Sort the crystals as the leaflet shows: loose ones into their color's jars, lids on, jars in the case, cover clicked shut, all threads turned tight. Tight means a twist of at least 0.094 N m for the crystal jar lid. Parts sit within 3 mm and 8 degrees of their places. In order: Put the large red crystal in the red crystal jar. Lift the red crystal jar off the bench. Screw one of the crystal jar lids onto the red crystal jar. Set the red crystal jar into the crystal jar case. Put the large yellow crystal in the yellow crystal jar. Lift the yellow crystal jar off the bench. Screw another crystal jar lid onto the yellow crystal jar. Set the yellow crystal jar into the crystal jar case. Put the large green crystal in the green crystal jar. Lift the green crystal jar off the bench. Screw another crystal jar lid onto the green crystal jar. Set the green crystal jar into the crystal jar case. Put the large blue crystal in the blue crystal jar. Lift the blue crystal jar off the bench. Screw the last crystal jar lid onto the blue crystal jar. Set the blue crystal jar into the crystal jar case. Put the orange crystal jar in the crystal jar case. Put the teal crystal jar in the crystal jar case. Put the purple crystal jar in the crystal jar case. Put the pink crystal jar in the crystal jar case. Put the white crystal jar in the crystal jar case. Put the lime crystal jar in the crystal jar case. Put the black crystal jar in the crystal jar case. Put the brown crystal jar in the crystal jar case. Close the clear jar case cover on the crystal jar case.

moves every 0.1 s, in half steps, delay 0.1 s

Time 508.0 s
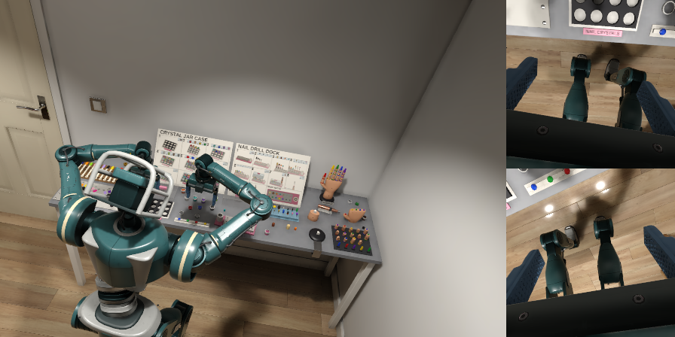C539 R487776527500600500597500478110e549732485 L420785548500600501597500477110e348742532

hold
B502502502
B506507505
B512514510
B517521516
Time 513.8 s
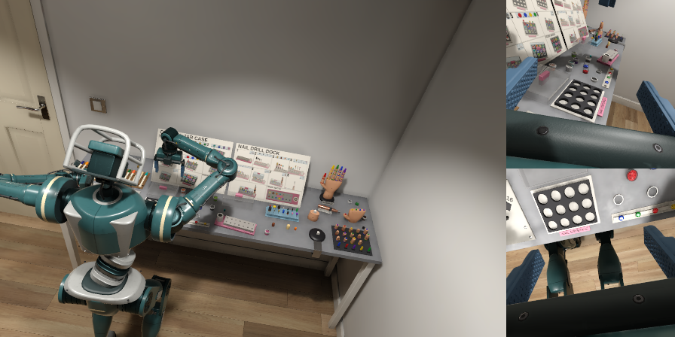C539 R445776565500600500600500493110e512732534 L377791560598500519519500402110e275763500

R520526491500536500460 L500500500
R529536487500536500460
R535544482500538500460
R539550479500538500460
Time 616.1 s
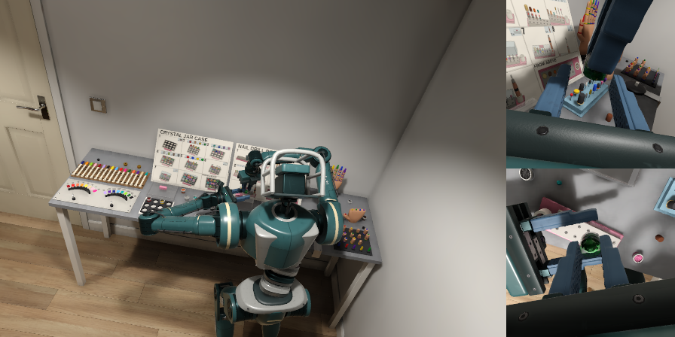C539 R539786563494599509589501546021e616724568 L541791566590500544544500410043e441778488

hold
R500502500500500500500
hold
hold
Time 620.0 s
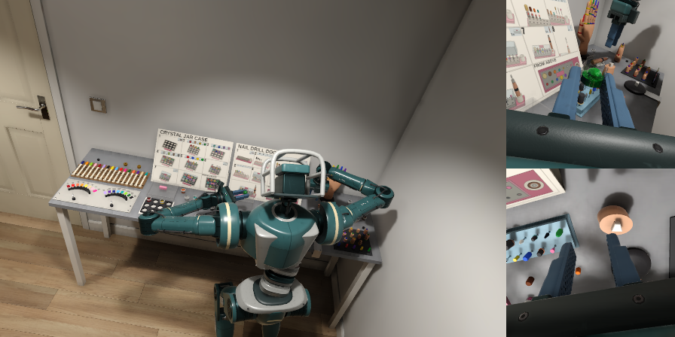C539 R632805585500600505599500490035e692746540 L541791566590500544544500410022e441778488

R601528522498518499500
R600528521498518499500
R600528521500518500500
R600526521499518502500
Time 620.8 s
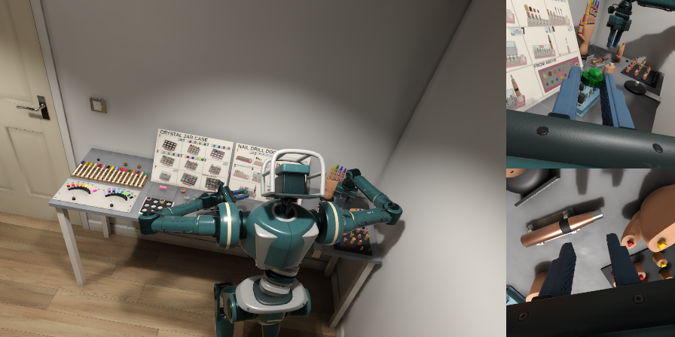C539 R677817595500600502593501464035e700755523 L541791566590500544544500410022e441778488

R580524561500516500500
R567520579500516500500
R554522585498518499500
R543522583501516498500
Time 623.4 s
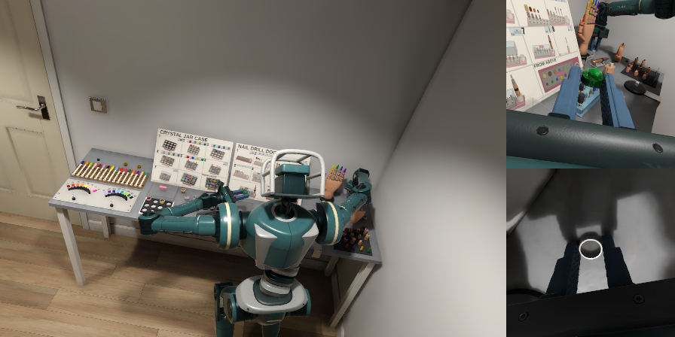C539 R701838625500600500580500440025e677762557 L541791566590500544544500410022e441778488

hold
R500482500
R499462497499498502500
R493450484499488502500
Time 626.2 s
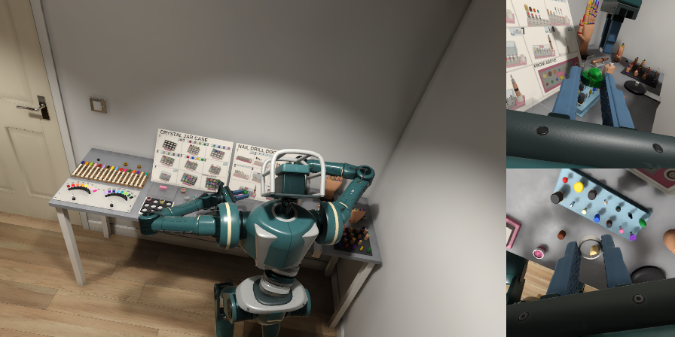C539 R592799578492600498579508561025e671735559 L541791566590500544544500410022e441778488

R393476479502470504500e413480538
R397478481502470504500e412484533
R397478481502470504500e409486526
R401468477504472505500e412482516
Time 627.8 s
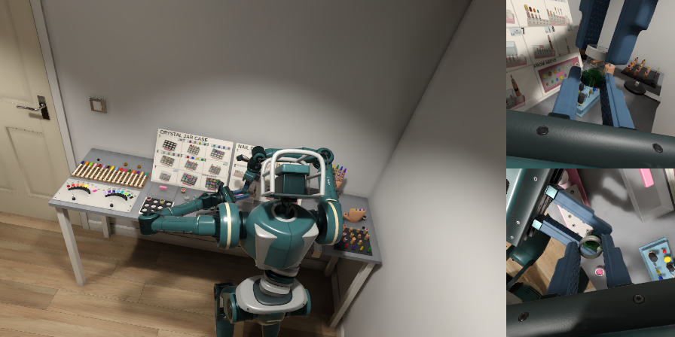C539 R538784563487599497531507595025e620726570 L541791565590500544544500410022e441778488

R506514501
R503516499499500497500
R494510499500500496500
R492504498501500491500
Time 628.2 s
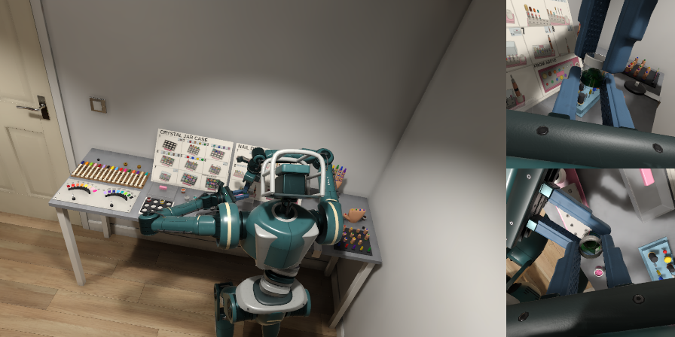C539 R538786563489599497531506595025e619727570 L541791565590500544544500410022e441778488

R497504498502500485500
R501504498502500485500
R503506499502500489500
R503504499501500494500
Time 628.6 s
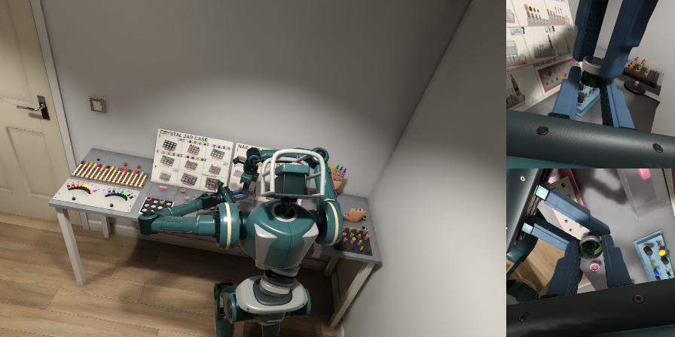C539 R538787563498600499532501595025e615726569 L541791565590500544544500410022e441778488

hold
hold
R500502500500516500500
R500502500500536500500e499486494
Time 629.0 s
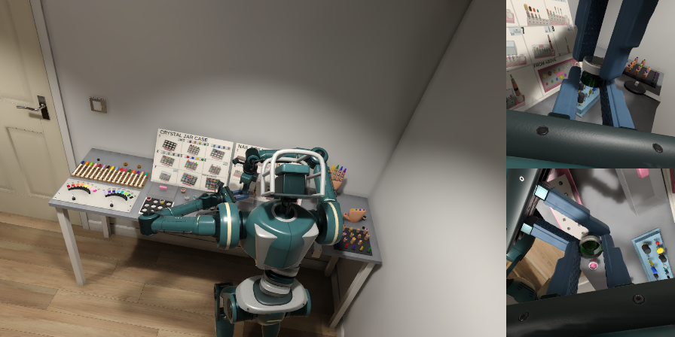C539 R538787563500600500533500594025e613726569 L541791565590500543543500410022e441778488

R502502501500566500500
R501502498498594499500
R500502500498608499500e495474485
R500502500500610500500
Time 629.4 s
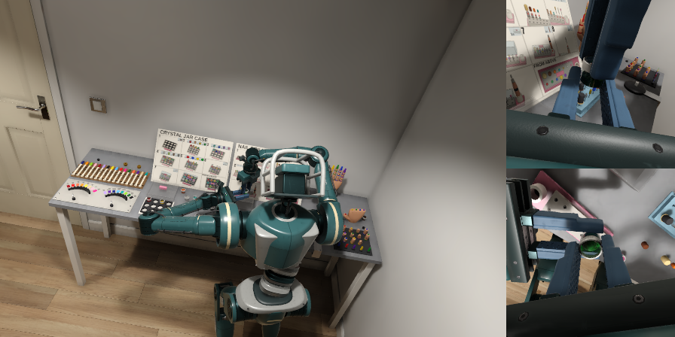C539 R539787563500600499579501562025e613723567 L541791565590500543543500410022e441778488

R501500498500612500500
R501500498500610500500e493470481
R500500500500610500500
R500500500500610500500
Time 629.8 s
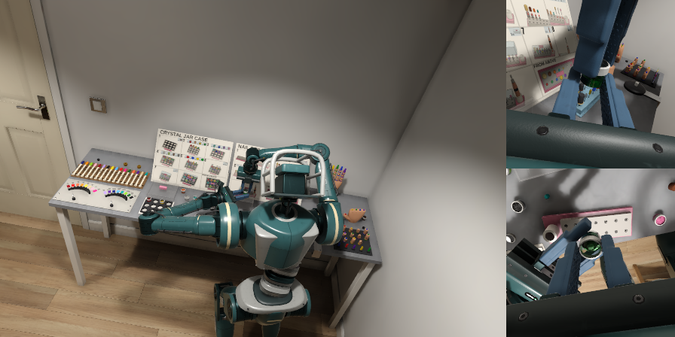C539 R539787563500600499599500483025e612716563 L541791565590500543543500410022e441778488

R500502500500610500500e490468475
R500500500500608500500
R498500499500608500500
R500500500500610500500e484468469
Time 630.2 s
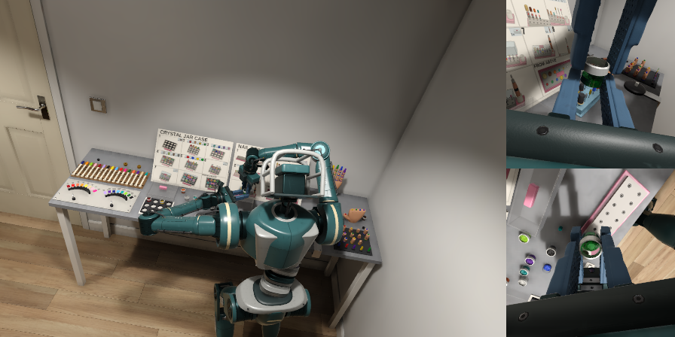C539 R539787563500600499554500416025e611709558 L541791566590500544544500410022e441778488

R500500500500610500500
R500498500500606500500
R499498502500582500500
R499500502500556500500e488482478
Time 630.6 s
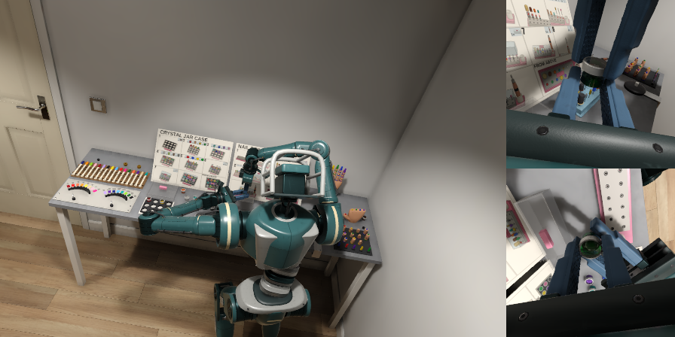C539 R539787563500600499478499402025e607703552 L541791566590500544544500410022e441778488

R499500502500530500500
hold
hold
R500498500502500501510
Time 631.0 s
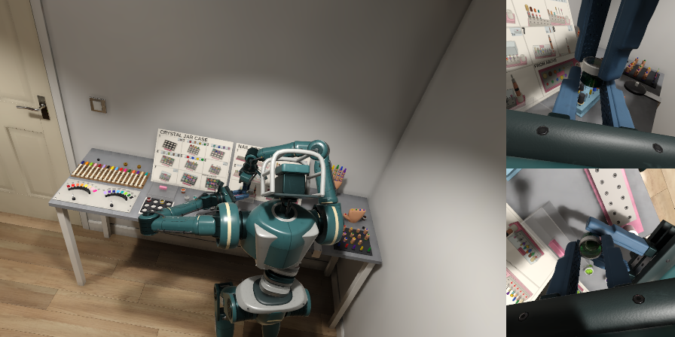C539 R539787563500600499460499409025e605701549 L541791566590500544544500410022e441778488

R500498500502500501508
hold
hold
hold
hold
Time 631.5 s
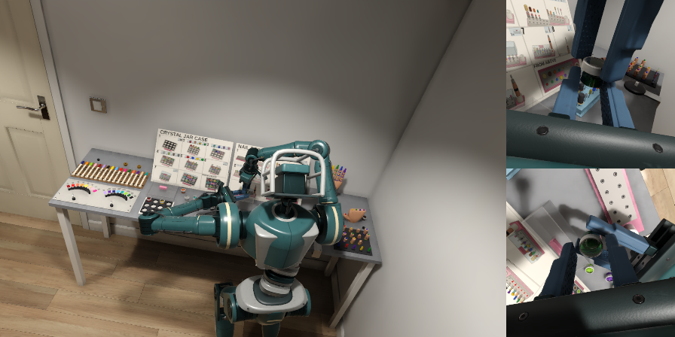C539 R539787563499600500460500409033e606700549 L541791565590500543543500410022e441778488

R500500500498452499500
R500502500498406499500
R500502500500392500500e517530534
R500500500500390500500
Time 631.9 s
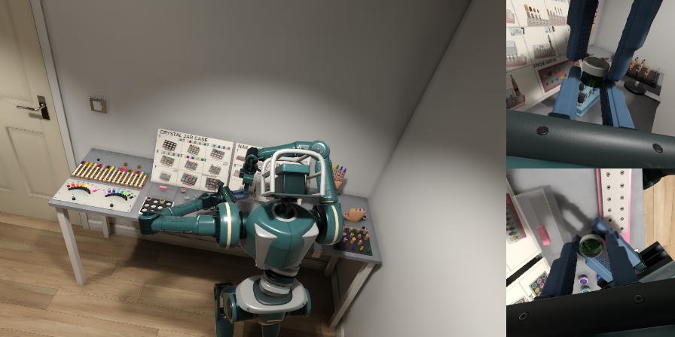C539 R539787563500600499503499400033e608704553 L541791566590500544544500410022e441778488

R500500500500388500500
R500502500500390500500e512530526
R501502498500392500500
R501500498501390498500
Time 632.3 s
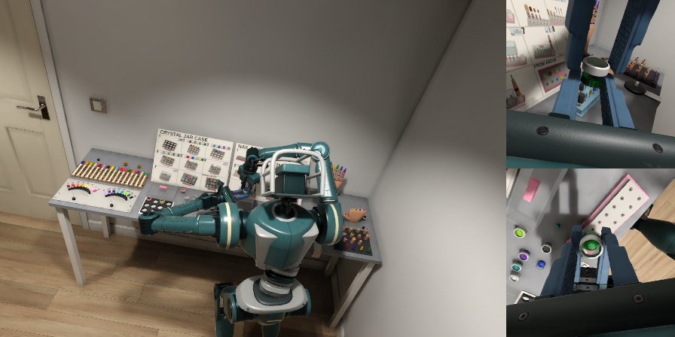C539 R539787563499600499576500435033e611710559 L541791566590500544544500410022e441778488

R500500500501390498500e506528520
R500500500500390500500
R500500500500392500500
R500502500500390500500e504528517
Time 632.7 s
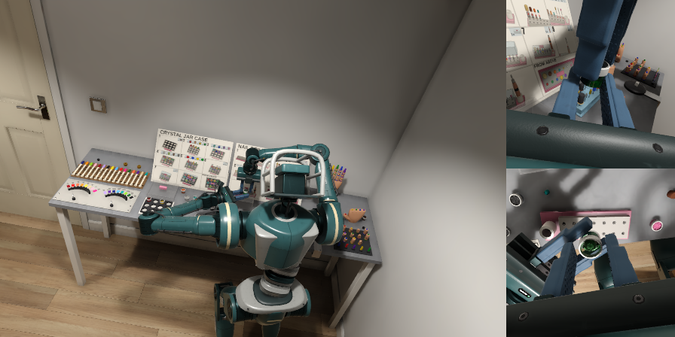C539 R539787563500600500599500513033e613717564 L541791565590500544544500410022e441778488

R500502500500390500500
R500500500500394500500
R500500500500414500500
R500500500501436498500e498510503
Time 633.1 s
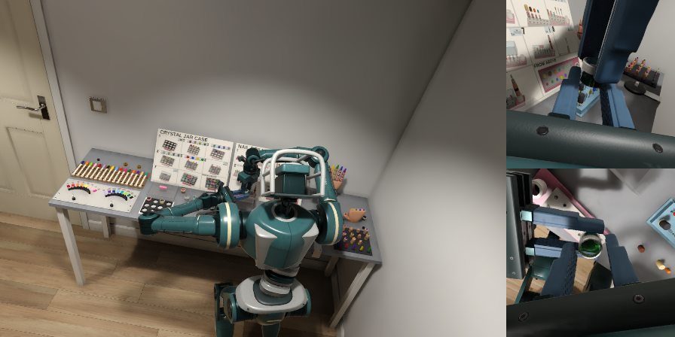C539 R539787563499600499560501580033e614724568 L541791566590500544544500410022e441778488

R500500500501466498500
hold
hold
R500500500500500500467
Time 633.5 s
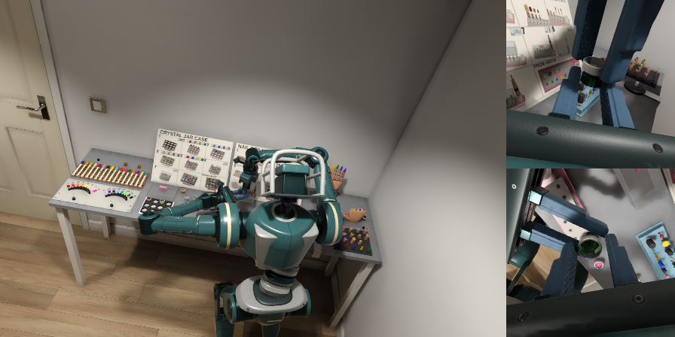C539 R539787563500600500541500591033e613725568 L541791566590500544544500410022e441778488

hold
hold
R500500500
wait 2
R500500500500544500500
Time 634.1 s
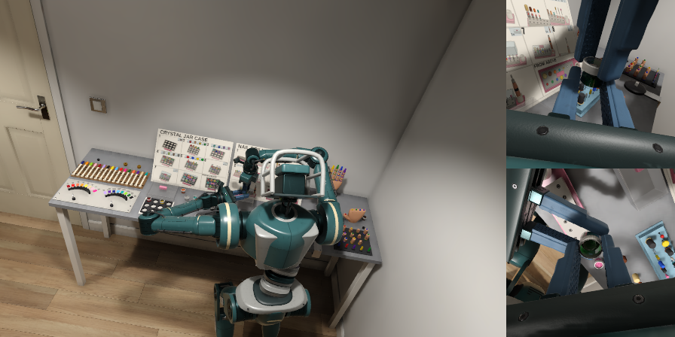C539 R539787563500600500541500591025e613725568 L541791566590500544544500410022e441778488

R500500500500586500500
R500500500500600500500e498474487
R500500500500600500500
R500500500500602500500
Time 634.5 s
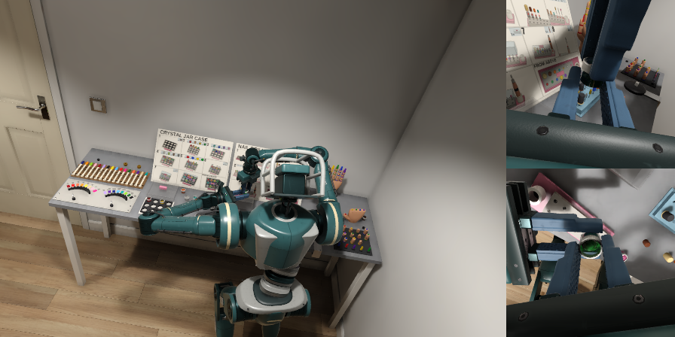C539 R539787563500600499581500559025e613722567 L541791566590500544544500410022e441778488

R500500500500602500500e496470483
R500500500500602500500
R500498500502602501500
R500500500502604501500e495470478
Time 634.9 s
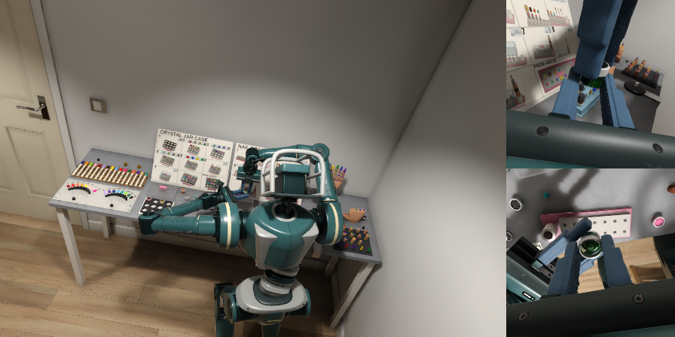C539 R539787563500600499599500487025e612716563 L541791566590500544544500410022e441778488

R500498500500602500500
R500498500500600500500
R499498502500600500500e489468472
R499498502500602500500
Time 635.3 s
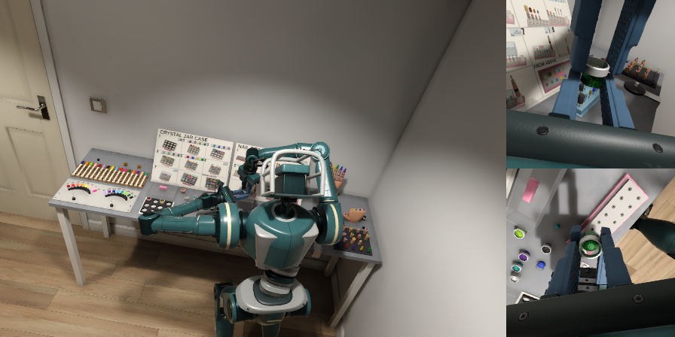C539 R539787563500600499561499421025e611710559 L541791566590500543543500410022e441778488

R500498500502602501500
R500498500502602501500
R500498500500598500500e482470465
R499498502500574500500
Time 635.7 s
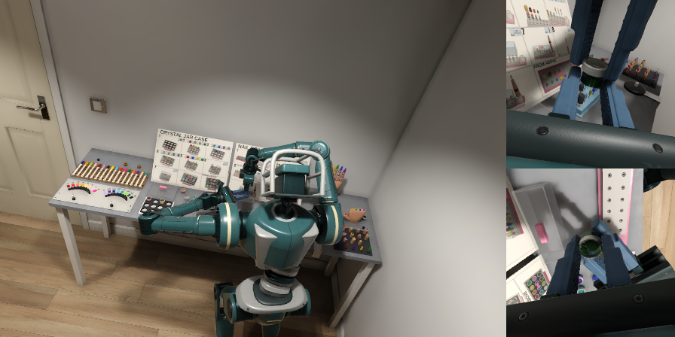C539 R539787563499600499489499401025e608704553 L541791566590500543543500410022e441778488

R499498502500548500500
R501498503500526500500
hold
hold
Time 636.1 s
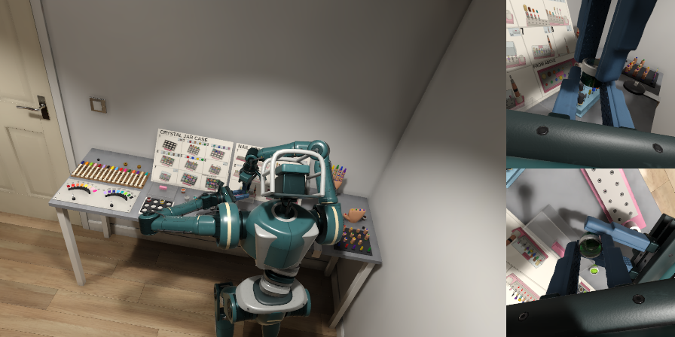C539 R539787563499600499451499413025e606701549 L541791566590500543543500410022e441778488

hold
R500498500 B500501500
B500503499
B500506498
B500509498
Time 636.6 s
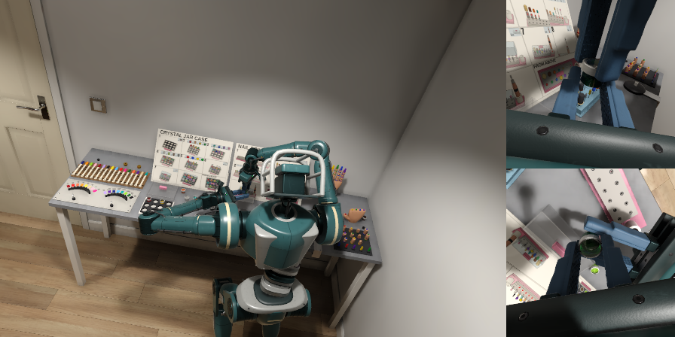C539 R538787563499600499451499413025e605701548 L541791565590500543543500410022e441778488

B500511497
B500513496
B500515496
B500517496
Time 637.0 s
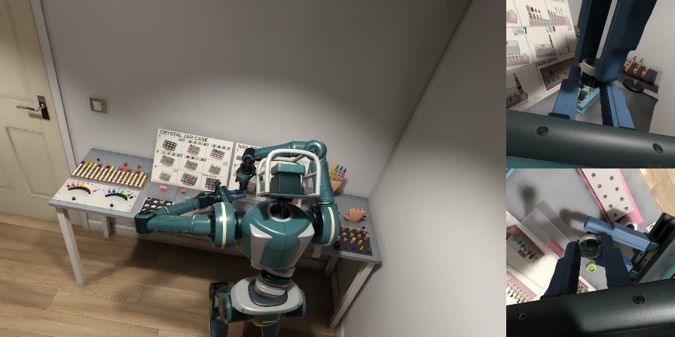C539 R534787563499600499450499413025e601701547 L537791565591500542542500409022e436778489

B500520495
B500522494
B501524493
B501526493
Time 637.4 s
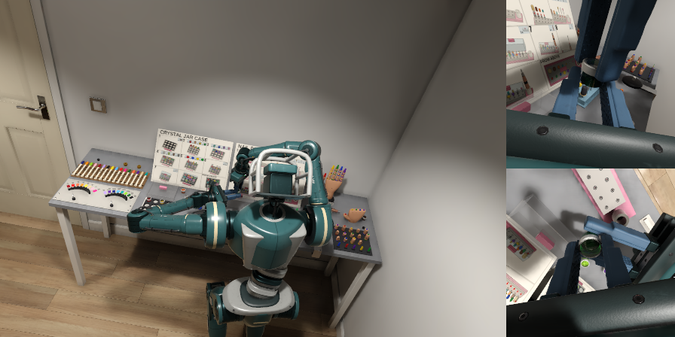C539 R527787562499600499449499414025e594701545 L530791564591500541541500409022e428778489

B500528493
B500529492
B500530492
B501532492
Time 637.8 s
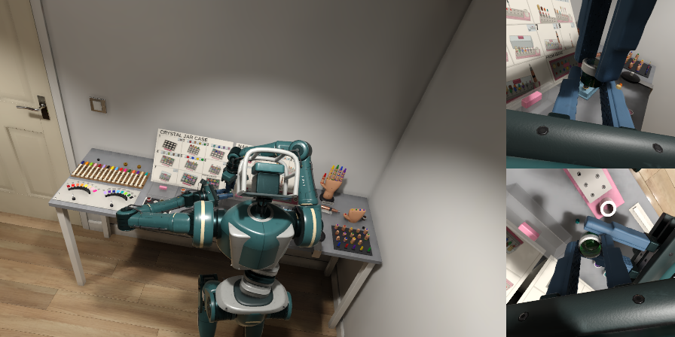C539 R517787561499600499447499415025e584701543 L520791563592500539539500408022e417778490

B501534491
B500535490
B500536490
B500537490
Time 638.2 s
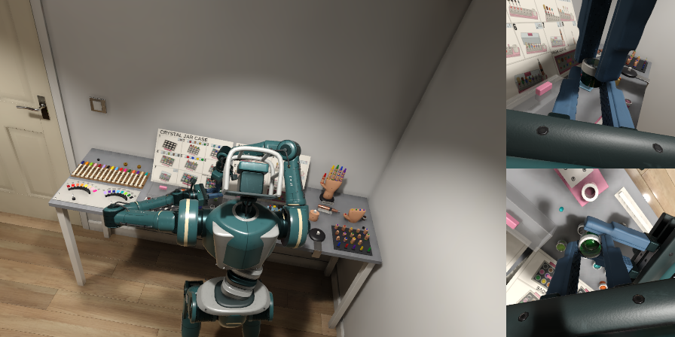C539 R505788560499600499445499417025e571701540 L508791562593500536536500407022e403778492

B501538490
B501538490
B501539490
B500539490
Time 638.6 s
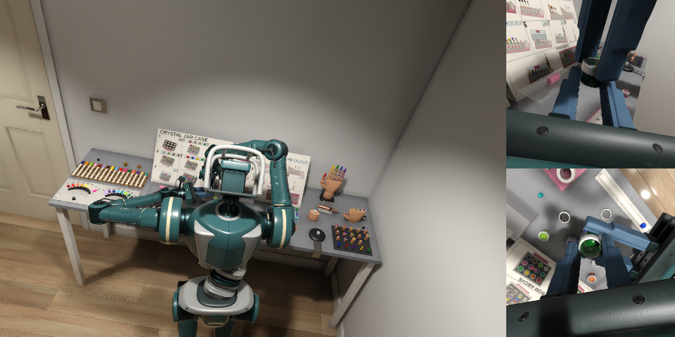C539 R492787559499600499442499418025e557701537 L495791561594500533533500406022e387778495

B500540489
B501540489
B501540489
B501540489
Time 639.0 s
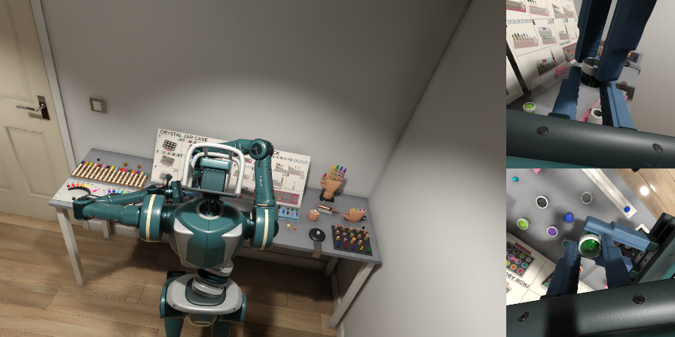C539 R477787559499600499440499420025e542701535 L480791560595500530530500405022e370778498

B500539490
B500538490
B500538490
B501537490
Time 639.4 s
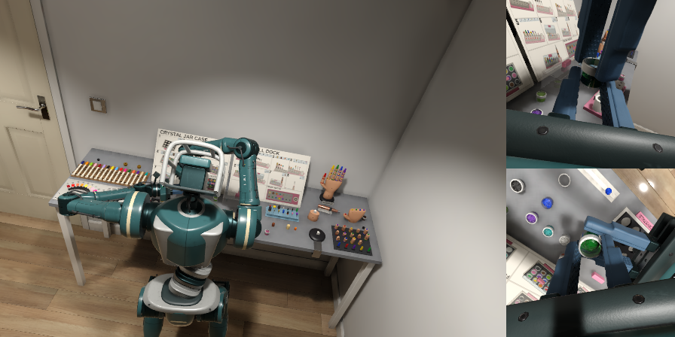C539 R463787559499600499437499422025e526701533 L466791560596500527527500404022e354778501

B501537490
B501536490
B500534491
B500533491
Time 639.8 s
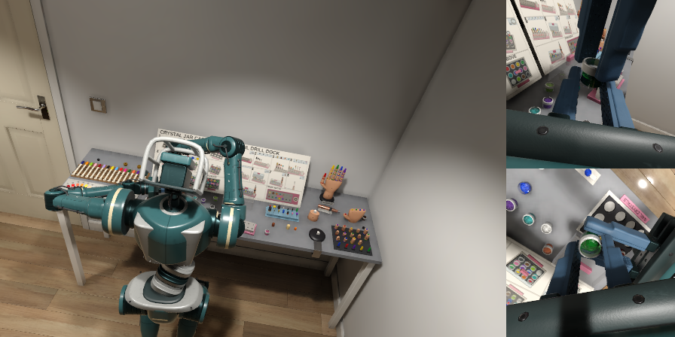C539 R449787559499600499435499424025e512701532 L452791561597500524524500403022e339778505

B500532492
B501530492
B501528492
B500526493
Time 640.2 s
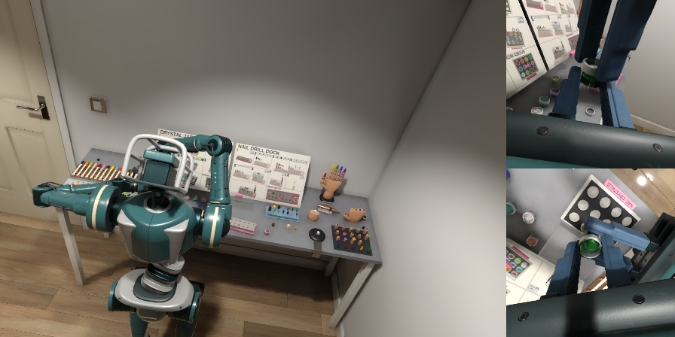C539 R438787560499600500433499426025e500701531 L441791562598500522522500402022e326778509

B500524494
B500523494
B500521494
B500519495
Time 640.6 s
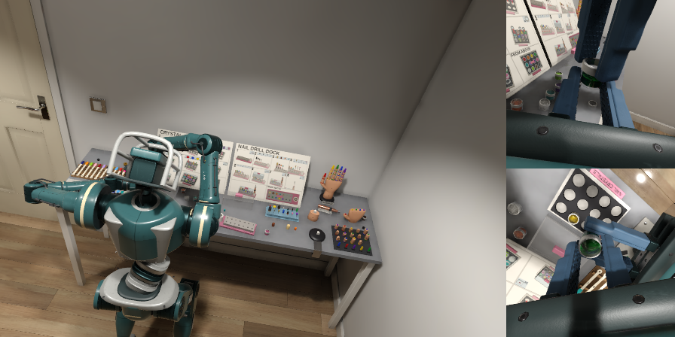C539 R428787561499600500431499428025e488701530 L431791563598500519519500402022e314778513

B500516496
B500514496
B500512497
B500510497
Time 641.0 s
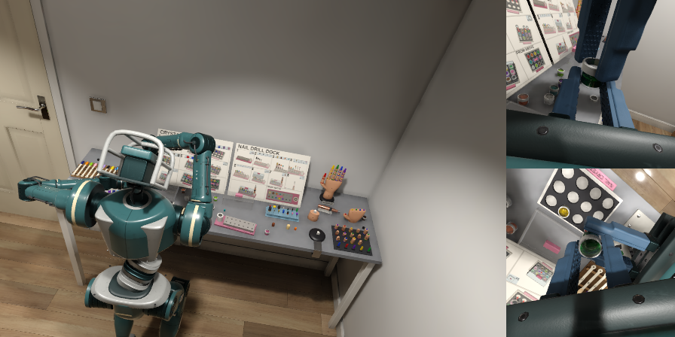C539 R423787562499600500430499428025e484701530 L426791563598500518518500402022e309778514

B500507498
B500504499
hold
hold
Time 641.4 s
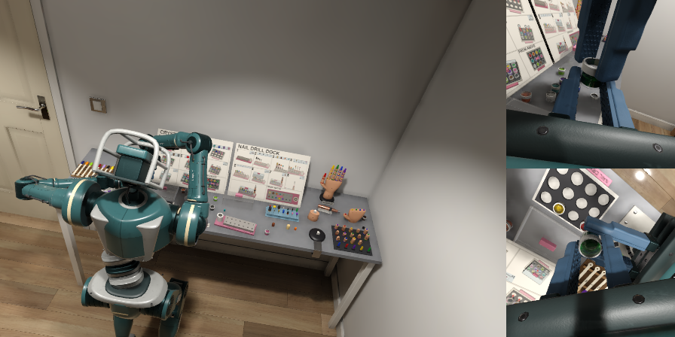C539 R420787562499600500430499429025e481701530 L423791563598500518518500402022e306778515

R500500500500500500500 L500500500500500500521
hold
hold
hold
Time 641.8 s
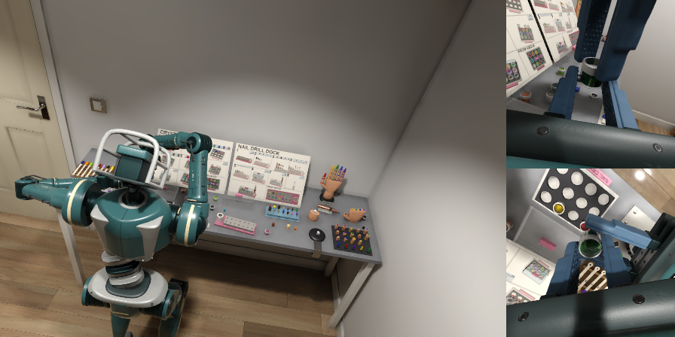C539 R420787562499600500430499429025e481701530 L423791563598500517517500402032e306778515

hold
hold
L482500496
L460500492
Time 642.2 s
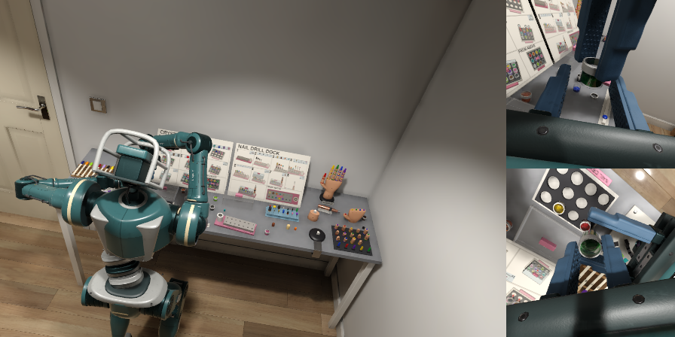C539 R420787562499600500430499429025e481701530 L423791563598500518518500402043e306778515

L430500488
R502502501500498500500 L406500484
R510510504500486500500 L394500482
R519522507500472500500 L392500481
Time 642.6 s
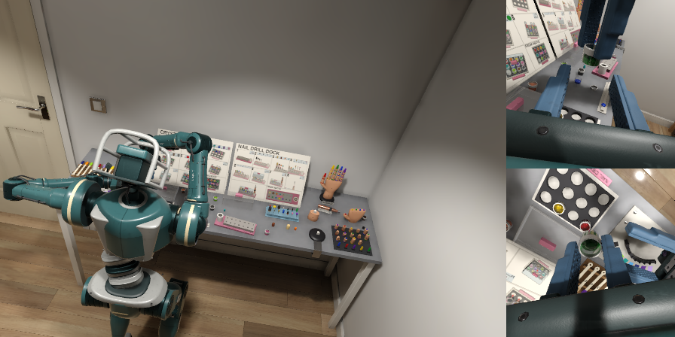C539 R420788562499600500430499428025e481701530 L409791561598500518518500402043e300770504

R534542517500468500500 L394502482
R547560522500468500500 L400502483
R555570525500466500500 L422500485
R557572526501466498500 L448500489500500500500
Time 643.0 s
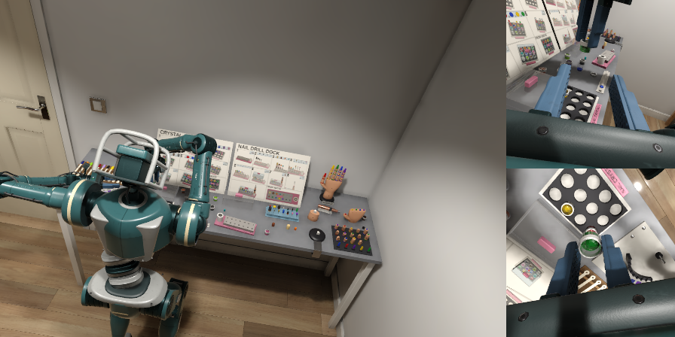C539 R427796565499600499448499415025e487705535 L386791556598500518518500402043e297754492

R555572525501468498500 L474500496
R552576523500466500500
R539582517500466500500e527558533
R521580511501468498500e524568534
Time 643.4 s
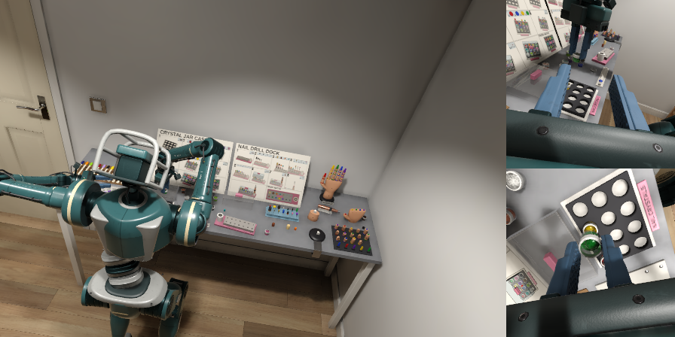C539 R439813570499600499472499404025e494715542 L379791555598500518518500402043e297750489

R509562505501474498500e518562528
R503540502500480500500
R500518500500488500500
hold
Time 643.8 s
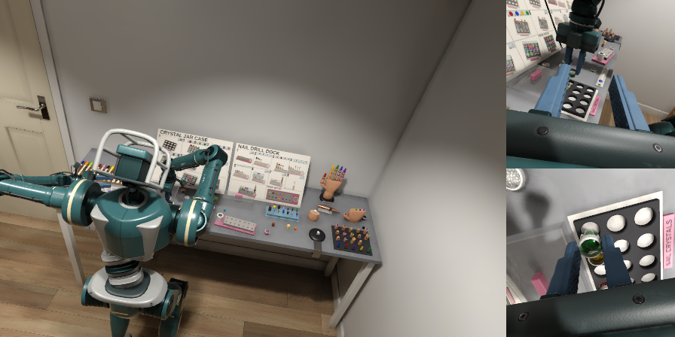C539 R442826572500600499492499400025e498727547 L379791555598500518518500402043e297750489

hold
R500500500
hold
R500504500
R500508500
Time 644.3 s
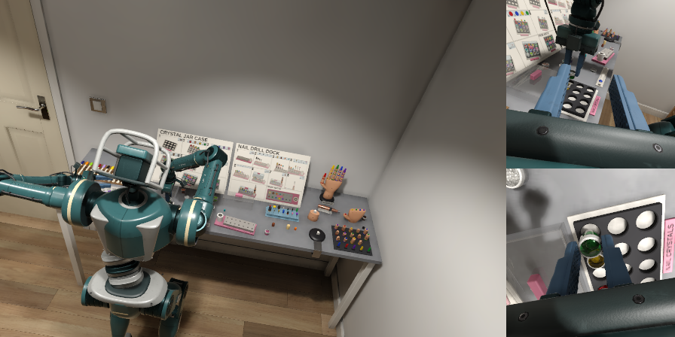C539 R442827572500600499494499400025e498728548 L379791555598500518518500402043e297750489

R500512500
R500516500
R500518500
R500520500e506520506
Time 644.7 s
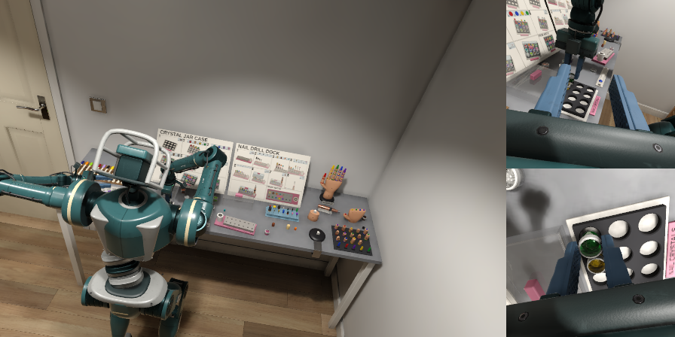C539 R442830572500600499494499400025e497729548 L379791555598500518518500402043e297750489

R500518500e510524506
R500514500e509520505
hold
R500502500
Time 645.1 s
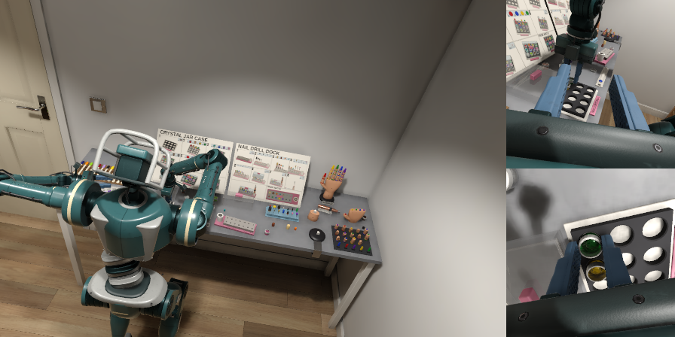C539 R442833572500600499493499400025e498734550 L379791555598500518518500402043e297750489

hold
hold
R500502500500500500510
hold
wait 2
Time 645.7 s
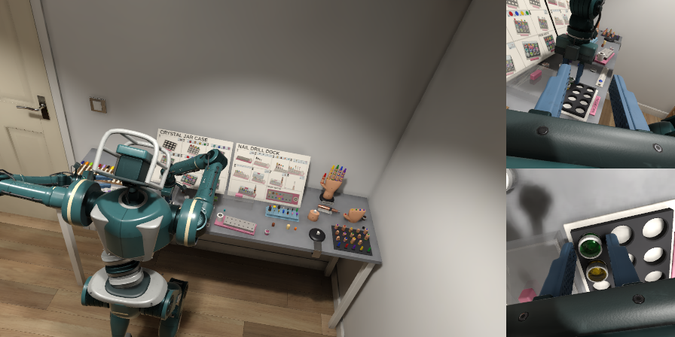C539 R442834572500600499493499400035e498734550 L379791555598500518518500402043e297750489

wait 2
R500486500
R502472497
R515468479502498501500
R531476458500494500500
